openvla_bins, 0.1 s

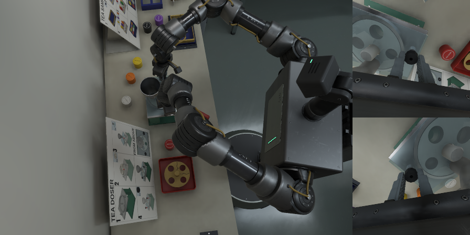R -62 -196 1282, -2 38 92, -41 84 -36, 26. L -41 -40 1227, -5 27 96, 22 94 -26, 26. Camera 2114, -2 -32 -95

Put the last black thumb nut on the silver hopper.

128 128 128 130 129 127 95 128 128 128 126 130 128 95
